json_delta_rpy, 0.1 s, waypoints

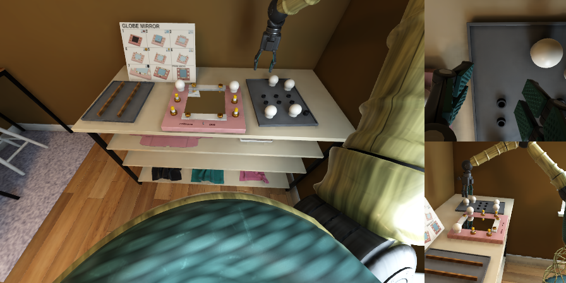R 788 -541 135, 0 1 -100, -57 -82 -1, 65. Base. Head -19 52. Camera 121 -25 522, 58 -20 -79, -33 -95 0

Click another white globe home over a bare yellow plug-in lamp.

{"arm": {"position": {"x": 1.9, "y": -74.7, "z": -10.9}, "rotation": {"roll": -0.1, "pitch": -0.4, "yaw": 0.1}}, "base": {"forward": 0.1, "left": 0.0, "turn_left": 0.0}, "head": {"pan": 0.1, "tilt": 0.0}}
